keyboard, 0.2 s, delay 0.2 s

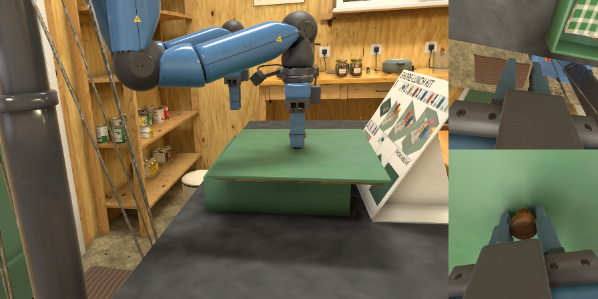R 148 203 787, 0 100 -1, -20 -1 -98, 35. L 27 189 1203, 0 100 0, -20 0 -98, 22. Base. Camera 357, -1 27 96, 100 5 0

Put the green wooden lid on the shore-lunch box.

R> a4 f2 w38 x10
